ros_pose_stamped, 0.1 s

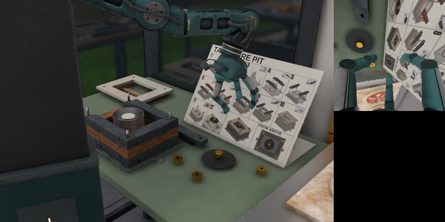R 44 -566 168, -3 -30 -95, -1 -96 30, 66, tips 0 -41 152, 36 21 152, -36 21 153. Base. Camera -788 -65 603, 85 -28 -44, -32 -95 -2
pose: {position: {x: 0.0441, y: -0.5658, z: 0.1681}, orientation: {x: 0.989, y: -0.008, z: -0.013, w: 0.150}}
gripper: {position: 0.0663}
thumb: {thumb_x: 0.0000, thumb_y: -0.0414, thumb_z: 0.1523}
index: {index_x: 0.0358, index_y: 0.0207, index_z: 0.1524}
middle: {middle_x: -0.0360, middle_y: 0.0208, middle_z: 0.1526}
base: {forward: 0.0000, left: 0.0000, turn_left: 0.000}

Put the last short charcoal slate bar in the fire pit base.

pose: {position: {x: 0.0611, y: -0.5656, z: 0.1688}, orientation: {x: 0.973, y: -0.182, z: 0.010, w: 0.138}}
gripper: {position: 0.0665}
thumb: {thumb_x: 0.0000, thumb_y: -0.0416, thumb_z: 0.1523}
index: {index_x: 0.0358, index_y: 0.0211, index_z: 0.1523}
middle: {middle_x: -0.0359, middle_y: 0.0211, middle_z: 0.1526}
base: {forward: -0.0001, left: 0.0000, turn_left: 0.000}
